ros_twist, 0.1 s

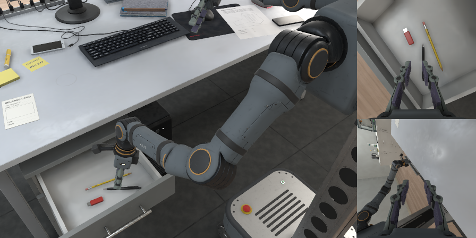R 608 66 396, -31 77 -55, 30 -48 -83, 40. L 376 557 79, 5 28 -96, 83 -55 -12, 28. Camera -239 753 974, 58 -42 -70, -59 -81 0

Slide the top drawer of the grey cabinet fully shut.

right_twist: {linear: {x: 0.000, y: 0.000, z: 0.000}, angular: {x: 0.00, y: 0.00, z: 0.00}}
right_gripper: {position: 0.040}
left_twist: {linear: {x: -0.142, y: -0.017, z: 0.099}, angular: {x: 0.74, y: -0.11, z: -0.10}}
left_gripper: {position: 0.000}
